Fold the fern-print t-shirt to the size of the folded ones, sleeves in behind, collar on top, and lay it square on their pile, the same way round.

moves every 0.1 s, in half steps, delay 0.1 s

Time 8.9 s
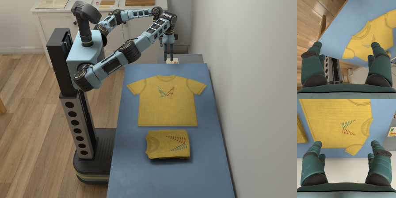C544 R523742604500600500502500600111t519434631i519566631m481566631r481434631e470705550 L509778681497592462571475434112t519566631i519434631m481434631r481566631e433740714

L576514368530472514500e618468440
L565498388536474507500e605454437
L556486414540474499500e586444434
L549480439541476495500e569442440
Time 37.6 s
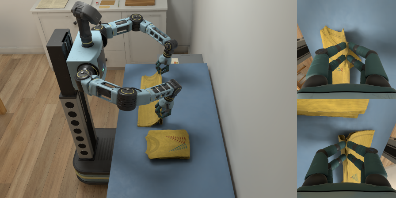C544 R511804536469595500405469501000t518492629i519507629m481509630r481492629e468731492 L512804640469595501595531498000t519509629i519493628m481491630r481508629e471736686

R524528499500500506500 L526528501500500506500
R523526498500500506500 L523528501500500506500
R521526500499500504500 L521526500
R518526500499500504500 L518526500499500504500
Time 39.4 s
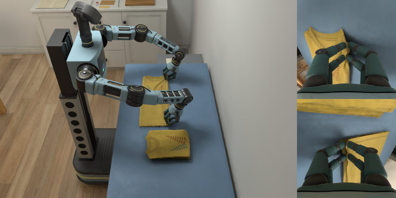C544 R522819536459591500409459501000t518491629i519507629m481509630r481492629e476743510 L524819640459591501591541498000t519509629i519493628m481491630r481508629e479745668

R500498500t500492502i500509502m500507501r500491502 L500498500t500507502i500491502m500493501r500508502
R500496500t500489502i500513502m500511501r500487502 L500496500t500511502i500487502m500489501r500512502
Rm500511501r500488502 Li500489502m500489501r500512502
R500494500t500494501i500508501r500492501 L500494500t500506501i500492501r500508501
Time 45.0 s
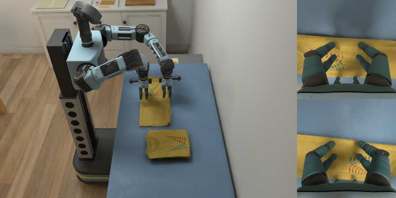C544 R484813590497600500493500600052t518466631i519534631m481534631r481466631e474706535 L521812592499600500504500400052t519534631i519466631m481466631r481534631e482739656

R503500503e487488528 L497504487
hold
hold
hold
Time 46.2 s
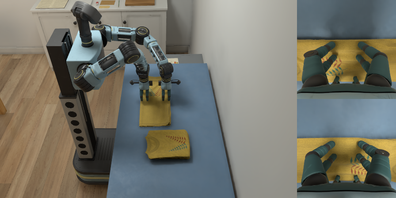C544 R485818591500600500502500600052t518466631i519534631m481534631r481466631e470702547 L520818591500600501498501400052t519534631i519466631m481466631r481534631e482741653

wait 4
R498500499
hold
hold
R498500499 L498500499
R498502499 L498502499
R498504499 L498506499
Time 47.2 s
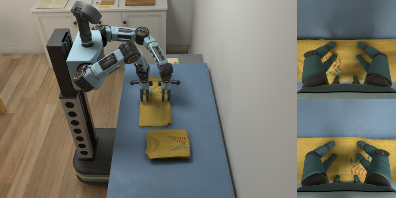C544 R485818591500600500502500600052t518466631i519534631m481534631r481466631e470702547 L520818590500600501498501400052t519534631i519466631m481466631r481534631e482742653

R498506499 L497506500
R498506499 L499506502
R498506499 L499506502
R497506500 Li500499500
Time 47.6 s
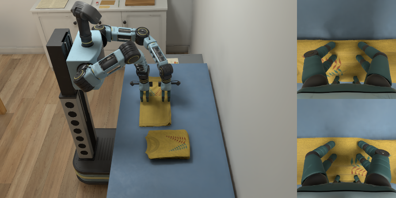C544 R485820591500600500502500600052t518466631i519534631m481534631r481466631e470703548 L520819590500600500498500400052t519534631i519466631m481466631r481534631e482742653

R497506500
L498502499t499500499
R498504499
Rm500501500 L498504499r500501500
Lm500499500
hold
L499504502t501500501
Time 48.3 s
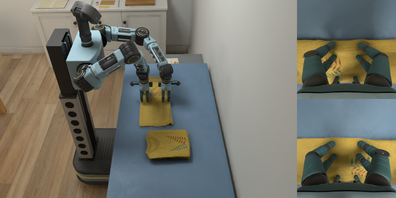C544 R485820591500600500502500600052t518466631i519534631m481534631r481466631e470703548 L520820590500600500498500400052t518534631i519466631m481466631r481533631e482743653

Ri500500501
Lr500502500
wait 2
Rt500503499i500495499m500496499r500505499 Lt500497500i500504500m500504500r500496500
Rt500508499i500488498m500488499r500512499 Lt500492499i500511499m500511499r500488499
Rt500512498i500481496m500482497r500518497 L498506499t500488497i500518496m500518496r500482496
Ri500485497 Lt500489498i500515497m500515497r500485497
Rt500507499 L497504500
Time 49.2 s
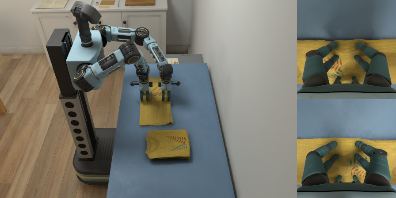C544 R485820591500600500502500600035t518473630i519525630m481525630r481475630e470703548 L520820590500600500498500400036t519527630i519475630m481475630r481525630e482743653

Rt500504500i500497500m500496500r500504500 Lt500497501i500502501m500502501r500497501
R499504502t500502501i500500501m500500501r500500501 L497502500r500500501
Ri500502501 L497504500i500498502m500498502r500501502
Rt500500501i500502501m500502501r500499501
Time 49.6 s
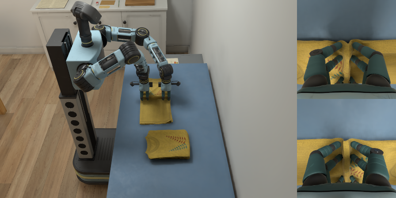C544 R485820591500600500502500600021t518480629i519517629m481517629r481483629e470704548 L520820590500600500498500400022t519521630i519482629m481482629r481518629e482743653

Ri500502502m500502502 L499506502m500498501r500502501
Rm500503502r500498502 Lt500500501i500498501
Ri500502501r500498501
Rt500499501i500503501m500503501r500497501 Lt500501501i500497501m500497501r500503501
Rt500496501i500506501m500506501r500494501 Lt500504500i500495501m500494501r500506501
R498504499t500493501i500509501m500509501r500491501 Lt500506500i500492501m500491501r500509501
R498504499t500493501i500509501m500509501r500491501 Lt500507500i500491501m500491501r500509501
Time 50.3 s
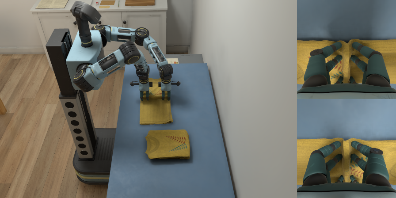C544 R485820591500600500502500600023t518479631i519519630m481519630r481481630e470704548 L520820590500600500498500400024t518521631i519481630m481481630r481519630e482743653

Rt500493501i500508501m500509501r500492501 Lt500506501i500491501m500492501r500509501
Rt500494500i500507501m500508501r500493501 L498506499t500505501i500492501m500493501r500508501
Ri500506501m500507501r500494501 Lt500504501i500493501m500493501r500507501
R500504500t500496500r500494501 Lr500506502
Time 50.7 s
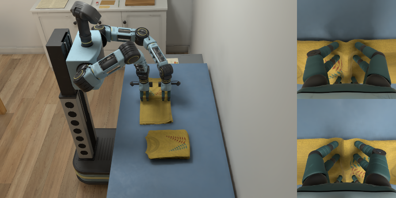C544 R485820591500600500502500600038t518473631i519527631m481526631r481474631e470704548 L520820591500600500498500400038t518527631i519473631m481474630r481526630e482743653

Rt500503500i500496500m500497500r500503500 L497506500t500498500i500504500m500503500r500497500
Rt500510498i500486497m500486497r500514497 Lt500491498i500514497m500514497r500487497
Rt500517495i500475492m500475492r500525492 Lt500485496i500523493m500523493r500478493
Rt500518494i500473490m500474490r500527490 L497504500t500484495i500523492m500523492r500477492
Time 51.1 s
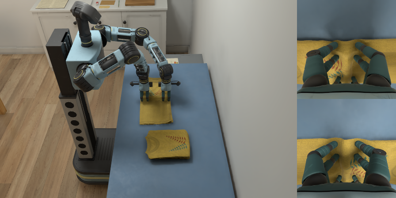C544 R485820591500600500502500600034t518474630i519525631m481525630r481475631e470704548 L520820590500600500498500400035t518526631i519475631m481475630r481525630e482743653

Rt500511497i500484494m500484494r500517494 Lt500489498i500515496m500515496r500485496
R497500500t500503501i500496500m500494499r500506499 L497502500t500496500i500504500m500504500r500496500
R497502500t500500502i500501502m500498501r500502501 Lt500500502i500499503m500501502r500499502
Rt500499502i500502502m500500501r500500501 L497504500t500501502i500497503m500500502r500500502
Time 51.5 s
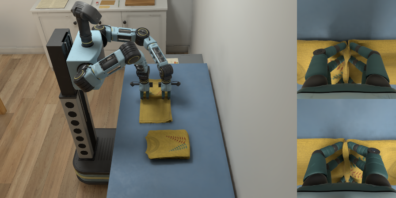C544 R485821591500600500502500600005t518487627i519508626m481511627r481489627e470704548 L520821590500600500498500400005t518513628i519492626m481489627r481511627e482743653

R498504499t500499502i500503502m500501502r500499502 L497506500i500497502m500499502r500501502
Rt500498502i500503502m500501502 Lt500501501r500502501
R498506499i500503502m500502502r500498502 Li500497501m500499501r500502501
Lm500498501
R498506499t500498501i500503501m500502501r500498501 L498506499t500502501i500497501m500497501r500503501
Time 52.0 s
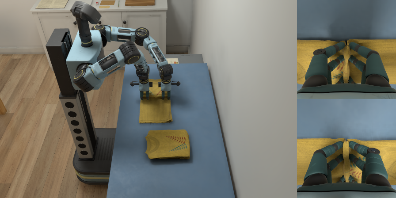C544 R485820591501600500502500600009t518486630i519512629m481512629r481488629e470704548 L520820590500600500498500400009t518513629i519488629m481488629r481512629e482743653

Rt500495501i500506501m500505501r500495501 Lt500505502i500494502m500494502r500506502
Rt500493502i500509502m500508502r500491502 Lt500508501i500491502m500491502r500509502
R498504499t500492502i500509502m500509502r500491502 Lt500508501i500491502m500491502r500509502
Rt500493501i500509502m500509502r500491502 Lt500508501i500492501m500491502r500509502
Rt500493501i500508502m500509502r500491502 L499506502t500506501i500493501m500491501r500508502
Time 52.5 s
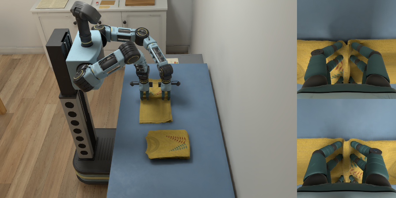C544 R485820591501600500502500600020t518481631i519518630m481517630r481483630e470704548 L520820590500600500498500400021t518519630i519482630m481483630r481517630e482743652

Ri500507501m500508501r500492501 Li500494501m500491501r500508502
Ri500506501m500507501r500493501 Lt500504501i500495501m500492501r500507502
Rt500502500i500497500m500497500r500503500 Lt500499500i500503499m500503500r500498500
Rt500508498i500488497m500488497r500513497 L498506499t500491498i500515496m500515496r500486496
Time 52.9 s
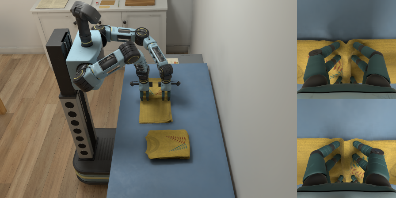C544 R485820591501600500502500600029t518477631i519522631m481523631r481478631e470704548 L520820591500600500498500400030t518523631i519477631m481477630r481521631e482743653

R498504499t500514495i500479492m500479492r500522492 Lt500483494i500526490m500526490r500476490
Rt500515495i500477491m500477491r500523491 Lt500482493i500527488m500527488r500474488
Lt500487495i500518491m500519491r500481491
R497502500t500505499i500492497m500489496r500510496 L497502500t500493498i500510496m500514495r500487495
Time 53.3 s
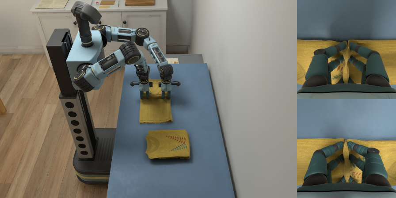C544 R485821591500600500502500600003t518488628i519508627m481511628r481490628e470704548 L520821590500600500498500400003t518512627i519493627m481490627r481510627e482743653

R498504499t500502500i500496499m500493498r500506498 L497504500t500496500i500506498m500510497r500491497
Rt500500501i500499501m500496500r500503500 Lt500498501i500503500m500506499r500494499
R498504499t500499501i500501501m500499500r500501500 Lt500500501i500501501m500504500r500496500
Rt500498501i500502501m500500501r500500501 L497506500t500501501i500500501m500502500r500498500
R498506499i500502501m500501501r500500501 Li500499501m500501501r500499501
Rt500498501i500503501m500501501r500499501 Lt500501501i500498501m500500501r500500501
Rt500499501i500501501m500499501r500501501 Lt500501501r500500501
Rm500499500r500501500 Lt500502501i500497501m500498501r500502501
Rt500503499i500494498m500494498r500506498 Lt500501501i500500501m500500501r500500501
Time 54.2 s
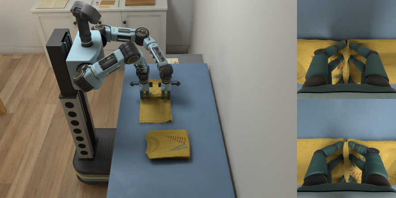C544 R485820591501600500502500600007t518487630i519511629m481512629r481489629e470704548 L520820590500600500498500400008t518513630i519489629m481489630r481511630e482743653

R498506499t500508497i500487495m500486494r500514494 L500506500t500498500i500505499m500505499r500495499
R498504499t500509497i500487494m500485494r500515494 Lt500496498i500508497m500508497r500492497
Rm500486494r500514494 Lt500496499i500507498r500493498
Rt500514494i500479489m500477488r500523488 L497506500t500492497i500512495m500514494r500487494
R498506499t500519490i500472482m500469481r500531481 Lt500486494i500521489m500523488r500478488
Rt500521488i500470479m500467478r500533478 Lt500479488i500530479m500533478r500468479
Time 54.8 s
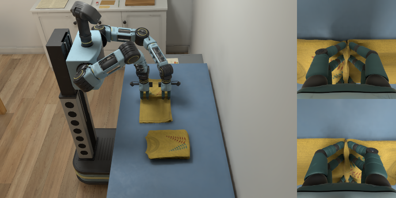C544 R485820591501600500502500600003t518489629i519508629m481511629r481490629e470704548 L520820590500600500498500400004t518511630i519492629m481490630r481510630e482743652

Ri500469479 Lt500478487i500532477m500534476r500466477
hold
R498504499 Lm500534476
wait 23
R498498499499500502500 L500498500
R498490499 L500492500
R498482499 L500482500498500499500
R498474499 L497476500
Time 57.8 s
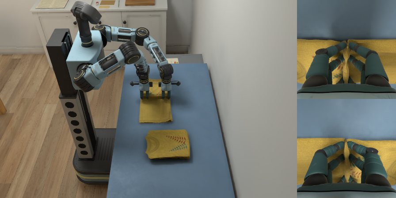C544 R485820591500600500502500600002t518490629i519508628m481510629r481491629e470703548 L520820591500600500498500400002t518511629i519492629m481490630r481510629e482743653

R497470500 L497468500
R497466500 L496466499
R498464499 L498462499
R498462499 L498462499
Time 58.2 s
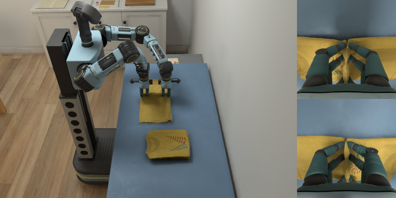C544 R485814591500600500502500600002t518490629i519508628m481510629r481491629e469700546 L520815591501600500498500400002t518511629i519492629m481490630r481510629e482740654

R498458499 L498458499
R497456500 L497456500
R497454500 L497454500
R498454499 L497452500
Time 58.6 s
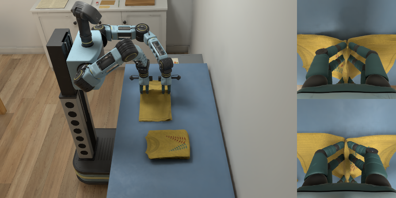C544 R485807591500600500502500600002t518490629i519508628m481510629r481491629e467696543 L520807591501600500498500400002t518511629i519492629m481490630r481510629e482737655

R498452499 L498452499
R498450499 L498450499
R497448500 L498448499
R499448502 L497446500
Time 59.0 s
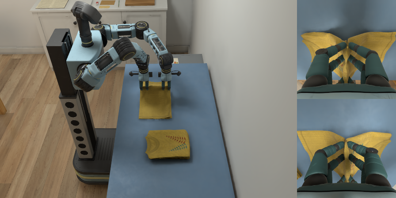C544 R485799591500600500502500600002t518490629i519508628m481510629r481491629e465692539 L520799590501600500498500400002t518511629i519492629m481490630r481510629e482733656

R500446500 L497446500
R500446500 L497446500
R498446499 L498446499
R497446500r500533477 L497446500
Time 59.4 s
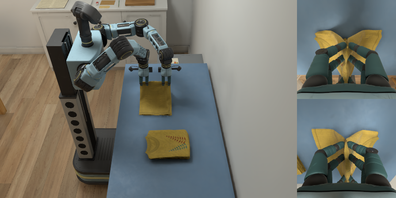C544 R485789591500600500502500600002t518490629i519508628m481510629r481491629e462688536 L520790591501600500498500400002t518511629i519492629m481490630r481510629e482729657

R497446500 L498446499
R497448500 L497446500
R498448499 L498446499
R498448499 L497448500
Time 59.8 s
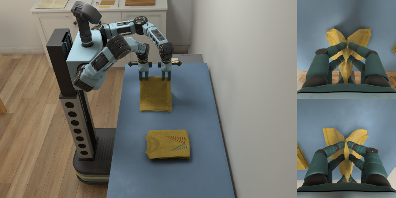C544 R485780591500600500502500600002t518490629i519508628m481510629r481491629e459685532 L520780591501600500498500400002t518511629i519492629m481490630r481510629e481725657

R500448500 L497450500
R497452500 L497450500
R497454500 L498452499
R497454500 L498454499
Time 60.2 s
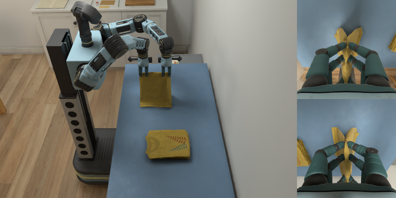C544 R485772591500600500502500600002t518490629i519508628m481510629r481491629e457682530 L520772591501600500498500400002t518511629i519492629m481490630r481510629e481721657

R498456499 L497456500
R498458499 L497458500
R498462499 L497460500
R497464500 L497464500
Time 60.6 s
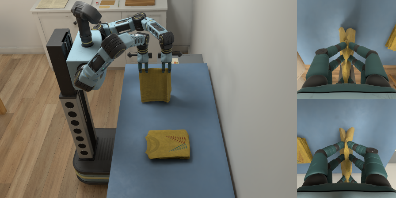C544 R485764591500600500502500600002t518490629i519508628m481510629r481491629e454680528 L520764591501600500498500400002t518511629i519492629m481490630r481510629e480718656

R499466502 L497466500
R499470502 L497470500
R497474500 L497474500
R498478499 L498478499
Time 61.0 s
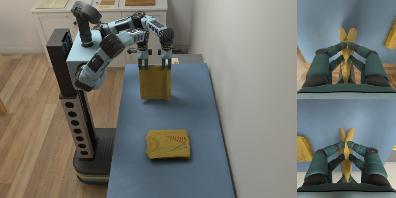C544 R486758591500600500502500600002t518490629i519508628m481510629r481491629e453679526 L520759591501600500498500400002t518511629i519492629m481490630r481510629e480716655

R498484499 L498484499
hold
L497496500
hold
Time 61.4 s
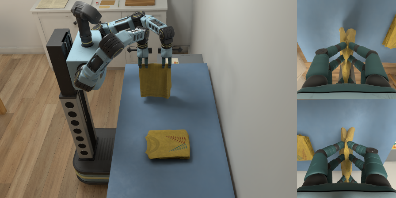C544 R486756591500600500502500600002t518490629i519508628m481510629r481491629e452679526 L520756590500600500498500400002t518511629i519492629m481490630r481510629e479714654

hold
hold
hold
hold
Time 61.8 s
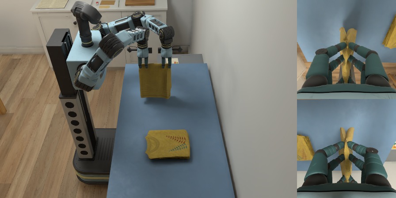C544 R486756591500600500502500600002t518490629i519508628m481510629r481491629e452679526 L520756591501600500498500400002t518511629i519492629m481490630r481510629e479714654

hold
hold
hold
hold
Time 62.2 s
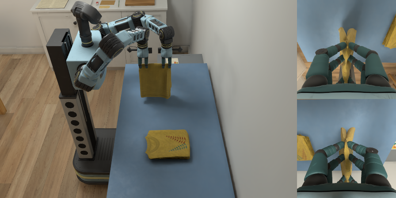C544 R486756591500600500502500600002t518490629i519508628m481510629r481491629e452679526 L520756591500600500498500400002t518511629i519492629m481490630r481510629e479714654

hold
hold
hold
hold
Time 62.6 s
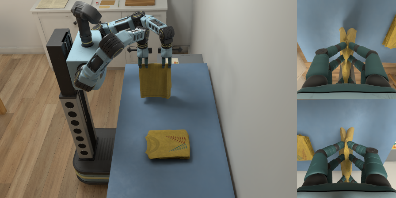C544 R486756591500600500502500600002t518490629i519508628m481510629r481491629e452679526 L520756591500600500498500400002t518511629i519492629m481490630r481510629e479714654

hold
hold
hold
R497498497500496500500 L496498502500496500500
R497498495500492500500 L497498503500494500500
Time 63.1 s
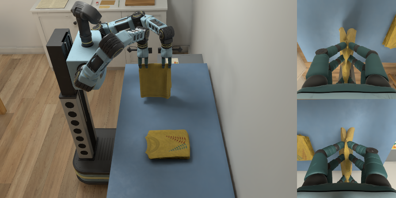C544 R486756591500600500502500600002t518490629i519508628m481510629r481491629e452679526 L520756591500600500498500400002t518511629i519492629m481490630r481510629e479714654

R495498493500488500500 L495498506500490500500
R495498491500486500500 L494498508500486500500
R493498489500484500500 L491496508500484500500
R492496488500482500500 L489496509500482500500
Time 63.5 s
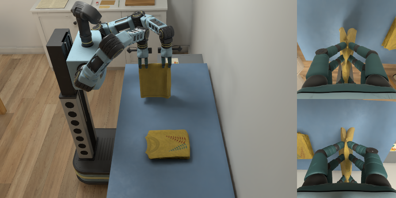C544 R485756590500600500496500600002t518490629i519508628m481510629r481491629e452679525 L520756591500600500504500400002t518511629i519492629m481490630r481510629e479714655

R490496487500478500500 L488496511500480500500
R490496484500476500500 L485496511502478501500
R486496483502476501500 L481496513502476501500
R484496482502474501500 L478496513502474501500
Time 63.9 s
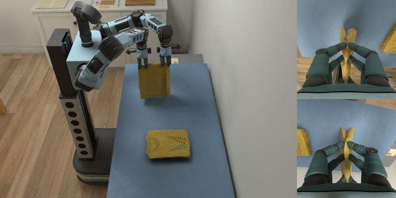C544 R484756588500600500484500599002t518490629i519508628m481510629r481491629e452679521 L518756593500600500515500401002t518511629i519492629m481490630r481509629e479714658

R483496480502472501500 L476496514502472501500
R483496480502470501500 L471496512502470501500
R481496482502470501500 L469494516503470500500
R479496482502470501500 L464494515503468500500
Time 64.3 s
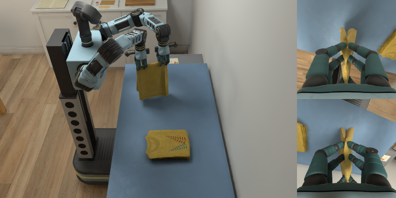C544 R482755585499600501468499595002t519490629i519508628m481510629r481491629e452680516 L514755596500600501531501405002t518511629i519492629m481490630r481509629e478713661

R477494481502468501500 L460494516503468503500e489486522
R475494479502466501500m500467478 L456496515503468503500
R474494478503466503500 L453496516503466503500
R473496480503466503500 L449496514505466504500
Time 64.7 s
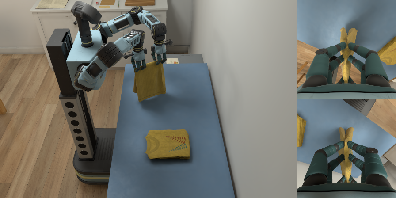C544 R478754581498600502451497587002t519490629i519508628m481510629r481491629e452681511 L508754598499600502549502413002t517510629i519492629m481490630r481509629e476711666

R471496481505466504500 L447494513505464504500
R470496483505466504500 L444494513505466504500
R469494481505464504500 L442494514503464505500
R467494483505464504500 L437496513505466507500
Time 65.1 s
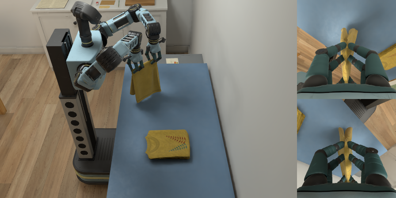C544 R474754578496600504434494575002t519490629i519508628m481510629r481491629e451684505 L499754601497600504566505425002t517510629i519492629m481490630r481509629e474709670

R467494483503464505500 L436496511505464507500
R468496486503466505500 L434496510505466507500
R468496486503466505500 L433494509505466507500
R466496487504466508500 L431494510504466508500
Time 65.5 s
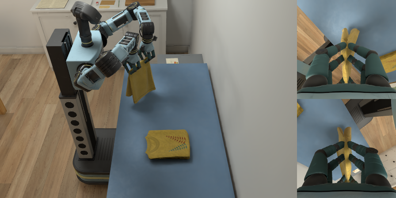C544 R468753575492600505420490560001t519490628i519508629m481510629r481491629e451686500 L488753603493600506580509440002t517510629i519492629m481490630r481509629e472708673

R465494489504468508500 L431494508504466508500
R464494490504468508500 L431496508504468508500
R465496492502468507500 L432496506504468508500
R467496493502470507500 L431496505504470508500
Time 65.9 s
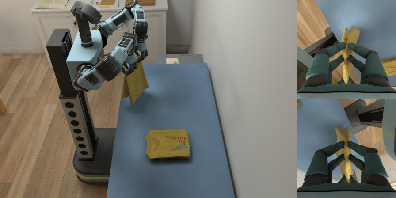C544 R462752573487599506411486543001t519490628i519508629m481510629r481491629e451689497 L477753605488599506590513458001t517510629i519492629m481490630r481509629e470706676

R467496493502470507500 L434494504502470510500
R468496494504472508500 L435496503501472508500e485486511
R470496496504474508500 L439496501501474508500
R470496496501476508500 L442496501501476508500
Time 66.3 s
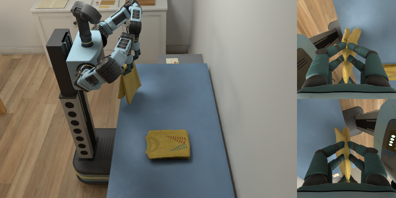C544 R457751572482598504405481526001t519490628i519508629m481510629r481491629e451691495 L465752606483598505595518474001t517510629i519492629m481490630r481509629e468704679

R470496496499478507500 L445496501501478508500
R473498498500478506500 L449496502502480507500
R476498498500480506500 L452498501502482507500
R477498499500482506500 L457498501500482506500
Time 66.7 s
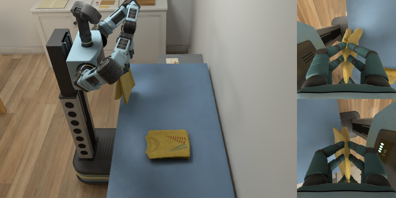C544 R452751571477597502403477512001t519490628i519508629m481510629r481491629e452691495 L456751606478598503597522488001t517510629i519492629m481490630r481509629e466702680

R480498499500486506500 L464498499500484506500
R483498499502488504500 L469498500499488504500
L480498499
R493498499
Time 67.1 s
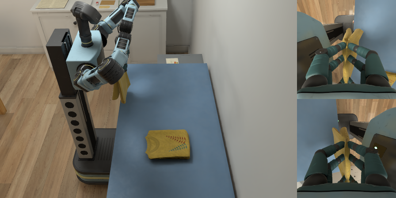C544 R449751571474597500403474504001t519490628i519508629m481510629r481491629e453692495 L450751606476597501597524496001t517510629i519492629m481490630r481509629e464701681

L496498499500498503500
hold
hold
hold
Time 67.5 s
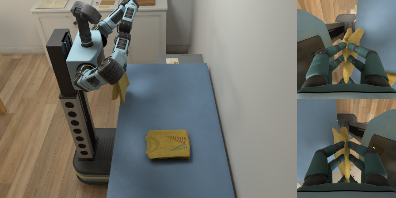C544 R448751571474597500404474502001t519490628i519508629m481510629r481491629e453692495 L448751606474597500597526498001t517510629i519492629m481490630r481509629e464701682

hold
L497500500
hold
hold
